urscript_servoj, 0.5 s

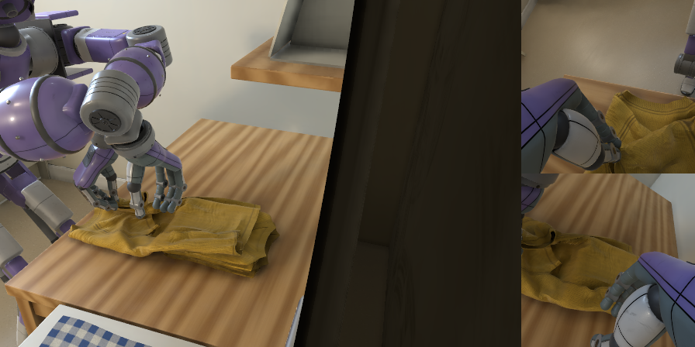R joints 121 28 -63 47 94 -96 -62, 640 -204 173, -3 -19 -98, 13 97 -20, 30, tips 15 24 124, 21 69 126, 4 69 125, -12 70 122. L joints 130 1 -100 76 113 -72 -55, 468 -117 88, 20 27 -94, 56 76 34, 0, tips 15 -40 125, 21 -51 126, 4 -46 125, -12 -47 122. Torso joints 323. Base. Camera 1044 -708 592, -32 81 -49, 92 38 3
servoj([2.1090, 0.4912, -1.0932, 0.8205, 1.6335, -1.6777, -1.0874]) # right
rq_move(174) # right
set_thumb([0.015, 0.024, 0.124]) # right
set_index([0.021, 0.069, 0.126]) # right
set_middle([0.004, 0.069, 0.125]) # right
set_ring([-0.012, 0.070, 0.122]) # right
servoj([2.2742, 0.0134, -1.7410, 1.3308, 1.9793, -1.2596, -0.9624]) # left
rq_move(255) # left
set_thumb([0.015, -0.040, 0.125]) # left
set_index([0.021, -0.051, 0.126]) # left
set_middle([0.004, -0.046, 0.125]) # left
set_ring([-0.012, -0.047, 0.122]) # left
set_torso([0.323])
set_base([0.000, 0.000, 0.0000])

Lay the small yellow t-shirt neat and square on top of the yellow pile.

servoj([2.1088, 0.4922, -1.0928, 0.8222, 1.6339, -1.6776, -1.0866]) # right
servoj([2.1767, -0.0890, -1.7046, 1.2254, 1.8369, -1.3220, -1.0021]) # left
rq_move(254) # left
set_thumb([0.020, -0.079, 0.104]) # left
set_index([0.018, -0.026, 0.114]) # left
set_middle([0.005, -0.036, 0.119]) # left
